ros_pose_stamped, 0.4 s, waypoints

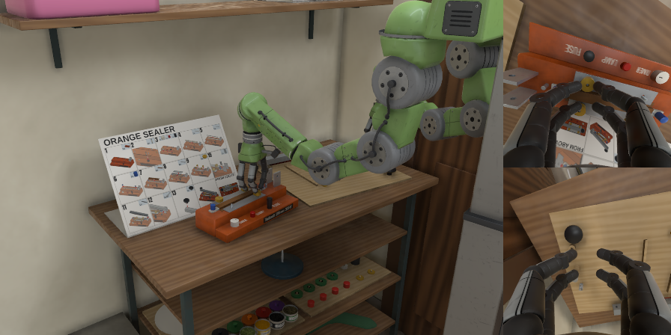R 422 -359 135, 0 0 -100, 43 90 0, 28, tips 18 -22 146, 18 22 146, -18 22 147, -18 -22 147. L 558 178 95, 0 0 -100, -23 97 0, 15, tips 18 16 147, 18 -16 146, -18 -16 147, -18 16 147. Base. Camera -373 1157 716, 64 -67 -38, -73 -69 -1
right_pose: {position: {x: 0.4216, y: -0.3591, z: 0.1347}, orientation: {x: -0.219, y: -0.976, z: -0.001, w: 0.001}}
right_gripper: {position: 0.0280}
right_thumb: {thumb_x: 0.0184, thumb_y: -0.0217, thumb_z: 0.1463}
right_index: {index_x: 0.0184, index_y: 0.0223, index_z: 0.1464}
right_middle: {middle_x: -0.0184, middle_y: 0.0220, middle_z: 0.1468}
right_ring: {ring_x: -0.0184, ring_y: -0.0220, ring_z: 0.1466}
left_pose: {position: {x: 0.5582, y: 0.1778, z: 0.0951}, orientation: {x: 0.118, y: -0.993, z: 0.000, w: 0.001}}
left_gripper: {position: 0.0155}
left_thumb: {thumb_x: 0.0184, thumb_y: 0.0158, thumb_z: 0.1466}
left_index: {index_x: 0.0184, index_y: -0.0157, index_z: 0.1463}
left_middle: {middle_x: -0.0184, middle_y: -0.0159, middle_z: 0.1468}
left_ring: {ring_x: -0.0184, ring_y: 0.0159, ring_z: 0.1466}
base: {forward: 0.0000, left: 0.0000, turn_left: 0.000}

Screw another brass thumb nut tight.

right_pose: {position: {x: 0.4215, y: -0.3590, z: 0.1348}, orientation: {x: -0.219, y: -0.976, z: -0.001, w: 0.001}}
right_thumb: {thumb_x: 0.0184, thumb_y: -0.0220, thumb_z: 0.1462}
right_index: {index_x: 0.0184, index_y: 0.0224, index_z: 0.1461}
right_middle: {middle_x: -0.0184, middle_y: 0.0227, middle_z: 0.1470}
right_ring: {ring_x: -0.0184, ring_y: -0.0220, ring_z: 0.1467}
left_pose: {position: {x: 0.5502, y: 0.1873, z: 0.0945}, orientation: {x: 0.548, y: -0.836, z: -0.001, w: 0.001}}
left_gripper: {position: 0.0154}
left_thumb: {thumb_x: 0.0180, thumb_y: 0.0158, thumb_z: 0.1463}
left_index: {index_x: 0.0184, index_y: -0.0157, index_z: 0.1459}
left_middle: {middle_x: -0.0184, middle_y: -0.0160, middle_z: 0.1468}
left_ring: {ring_x: -0.0184, ring_y: 0.0160, ring_z: 0.1465}
base: {forward: -0.0002, left: -0.0001, turn_left: 0.000}
